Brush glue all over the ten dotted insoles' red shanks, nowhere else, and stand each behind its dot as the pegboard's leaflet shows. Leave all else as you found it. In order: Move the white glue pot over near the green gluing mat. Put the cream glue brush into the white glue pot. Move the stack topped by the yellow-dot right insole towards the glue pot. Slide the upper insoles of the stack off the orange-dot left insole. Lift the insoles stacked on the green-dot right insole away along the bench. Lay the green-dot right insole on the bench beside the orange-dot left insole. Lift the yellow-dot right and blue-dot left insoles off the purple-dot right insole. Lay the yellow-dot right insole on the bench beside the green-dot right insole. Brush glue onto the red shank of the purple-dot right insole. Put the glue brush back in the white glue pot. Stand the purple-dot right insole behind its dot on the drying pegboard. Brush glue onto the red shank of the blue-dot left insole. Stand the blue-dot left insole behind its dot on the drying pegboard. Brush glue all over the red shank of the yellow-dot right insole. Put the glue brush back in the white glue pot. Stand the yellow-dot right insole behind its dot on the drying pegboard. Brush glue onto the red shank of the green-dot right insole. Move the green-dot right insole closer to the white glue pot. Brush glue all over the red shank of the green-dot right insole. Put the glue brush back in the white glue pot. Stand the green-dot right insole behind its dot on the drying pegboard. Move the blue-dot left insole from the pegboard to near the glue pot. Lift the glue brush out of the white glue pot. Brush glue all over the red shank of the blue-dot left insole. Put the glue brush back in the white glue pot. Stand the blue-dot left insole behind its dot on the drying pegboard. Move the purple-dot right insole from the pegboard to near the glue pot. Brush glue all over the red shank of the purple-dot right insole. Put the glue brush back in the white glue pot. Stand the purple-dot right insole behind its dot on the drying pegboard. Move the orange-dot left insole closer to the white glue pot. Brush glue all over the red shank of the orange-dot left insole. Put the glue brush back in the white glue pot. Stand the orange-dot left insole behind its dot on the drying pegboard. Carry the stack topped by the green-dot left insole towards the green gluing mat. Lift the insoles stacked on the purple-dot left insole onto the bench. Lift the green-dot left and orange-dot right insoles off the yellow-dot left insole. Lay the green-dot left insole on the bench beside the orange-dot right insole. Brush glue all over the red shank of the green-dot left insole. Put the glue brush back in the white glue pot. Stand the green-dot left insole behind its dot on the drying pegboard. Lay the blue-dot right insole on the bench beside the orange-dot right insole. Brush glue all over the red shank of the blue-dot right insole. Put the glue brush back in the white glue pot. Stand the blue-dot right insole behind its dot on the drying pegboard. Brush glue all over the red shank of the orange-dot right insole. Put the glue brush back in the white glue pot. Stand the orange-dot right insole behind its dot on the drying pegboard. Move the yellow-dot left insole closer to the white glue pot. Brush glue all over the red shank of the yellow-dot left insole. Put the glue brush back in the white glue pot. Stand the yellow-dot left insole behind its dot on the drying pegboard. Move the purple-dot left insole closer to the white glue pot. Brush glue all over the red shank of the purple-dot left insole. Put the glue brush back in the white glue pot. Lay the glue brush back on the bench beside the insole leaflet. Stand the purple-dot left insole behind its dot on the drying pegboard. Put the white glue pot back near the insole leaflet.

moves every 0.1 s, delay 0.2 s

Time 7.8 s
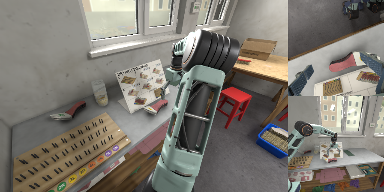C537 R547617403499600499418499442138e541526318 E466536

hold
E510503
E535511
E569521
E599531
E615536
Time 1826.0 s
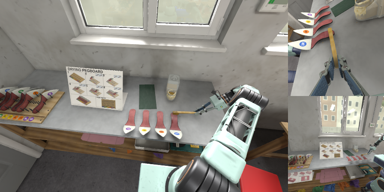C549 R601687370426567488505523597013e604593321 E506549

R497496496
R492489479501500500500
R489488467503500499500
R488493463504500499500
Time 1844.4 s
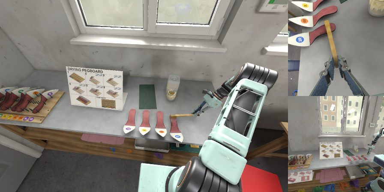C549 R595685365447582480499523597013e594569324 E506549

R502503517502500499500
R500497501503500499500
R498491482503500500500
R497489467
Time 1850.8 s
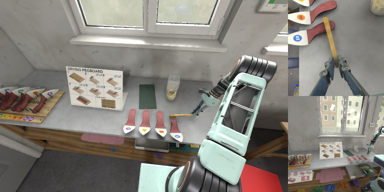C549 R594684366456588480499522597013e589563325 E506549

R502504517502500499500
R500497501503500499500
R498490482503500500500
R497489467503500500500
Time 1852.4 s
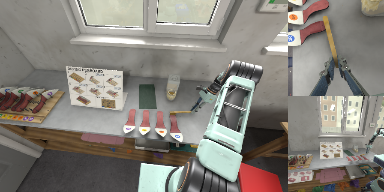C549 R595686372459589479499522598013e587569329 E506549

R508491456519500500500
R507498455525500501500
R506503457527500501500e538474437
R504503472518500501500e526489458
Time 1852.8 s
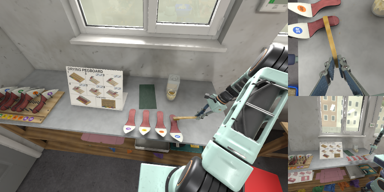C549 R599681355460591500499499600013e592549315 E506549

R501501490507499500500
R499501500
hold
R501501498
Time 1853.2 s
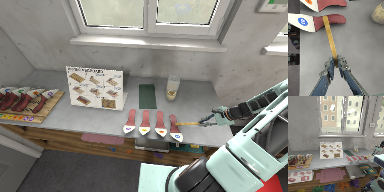C549 R600682345459589521499477597013e603542297 E506549

R504506487497500501500
R506512475495500502500
R496510480496500501500
R485505492
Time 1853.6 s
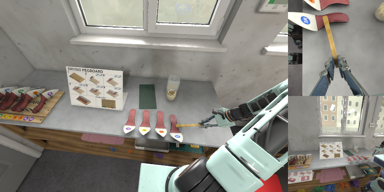C549 R601684341458589518499480598013e604543297 E506549

R487502499
R497502501
R509501500500500500500
R518500500500500499500
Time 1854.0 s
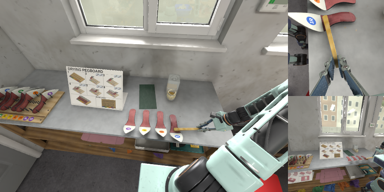C549 R598686338458590515499483598013e604543298 E506549

R522500499
R520500499
R505499500
R487497501500501499500
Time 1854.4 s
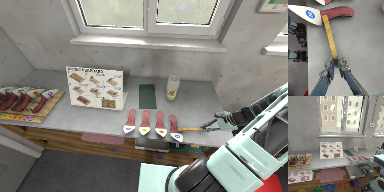C549 R605686338459590515499483598013e605545298 E506549

R477497501
R476500500
R487502500
R498502500
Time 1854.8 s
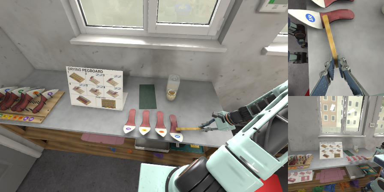C549 R601686338460590516500483598013e604543298 E506549

R510501500500500500500
R518501500500500499500
R522500499
R520500500500500499500
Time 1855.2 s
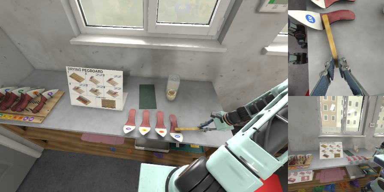C549 R600686338460590516499483598013e604543298 E506549

R505498500
R487497500
R477498500
R477500501
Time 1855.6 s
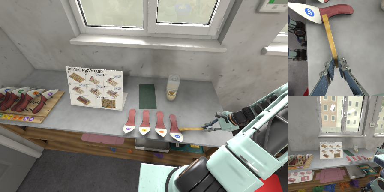C549 R605686338461591515499483598013e605545297 E506549

R486502501
R498502500500500500500
R509501499
R517501499
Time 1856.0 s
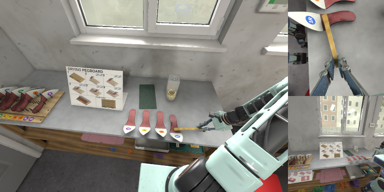C549 R597686338461591515499483599013e602542298 E506549

R522501500500500499500
R521500500
R506498500
R487496500
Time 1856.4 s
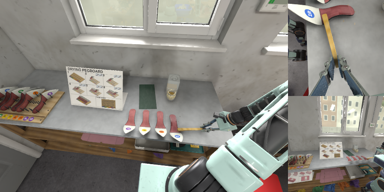C549 R605686338462591515499483598013e604544298 E506549

R477497501
R476500501
R486503500500500500500
R498502500
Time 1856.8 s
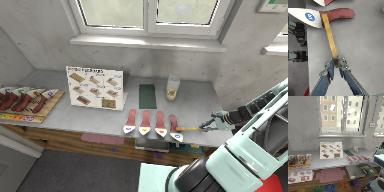C549 R600685338462591516499483598013e603542298 E506549

R510501500
R518501499500500499500
R521500499
R520500500500501499500
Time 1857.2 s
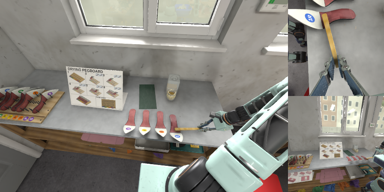C549 R600686338463591516499483598013e602542298 E506549

R505498500
R488497500
R478498500
R476500500
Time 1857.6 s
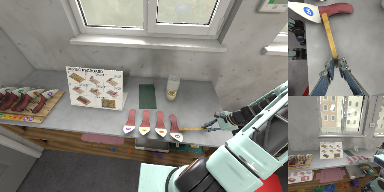C549 R605686338464592516500483598013e603543298 E506549

R486501501
R498502501
R509502500500500500500
R517501499500500499500
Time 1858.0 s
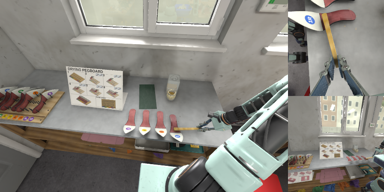C549 R597686338464592516499483598013e601541298 E506549

R522500498
R521500499500500499500
R503493513502500499500
R483485530
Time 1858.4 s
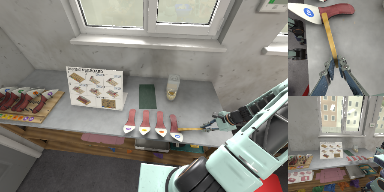C549 R605686338465592516499483598013e603542298 E506549

R475486541491500500500e474498530
R477492545478500501500e467515550
R485498534477500500500e471522548
R494500514489500499500
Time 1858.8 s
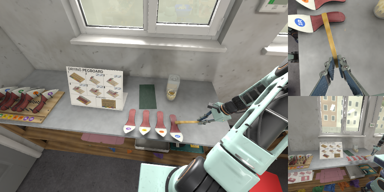C549 R600682349465593513499486599013e597541304 E506549

R499499502
hold
hold
R499492500
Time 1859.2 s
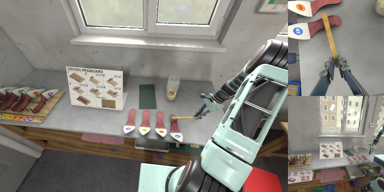C549 R596681357466594494499506600013e589547316 E506549

R499483502
R494474512500499497500
R489468523500499494500
R485465530501499491500
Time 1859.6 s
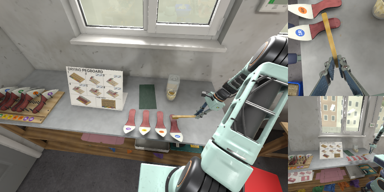C549 R595676358466594494499506600013e588544315 E506549

R484465532502498491500
R484466533502498491500
R485466533501499491500
R484467533501499491500
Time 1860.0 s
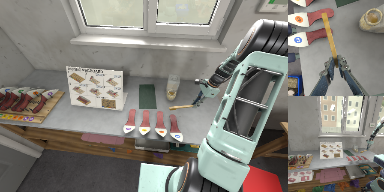C549 R590663369477597495498504600013e575535315 E506549

R484467533502498491500
R484466533502498491500
R485466532501499491500
R485466533501499491500
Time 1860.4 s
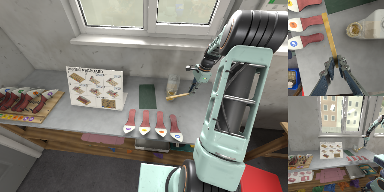C549 R582646385492600498495502600013e562531316 E506549

R486470530501499492500
R488477523501499494500
R493485515501499495500
R497492507
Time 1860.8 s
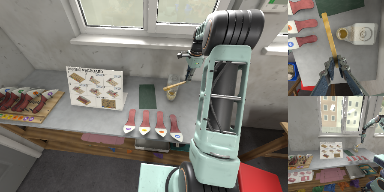C549 R575632399505600499494501600013e552532318 E506549

hold
hold
hold
R499500502501500495500
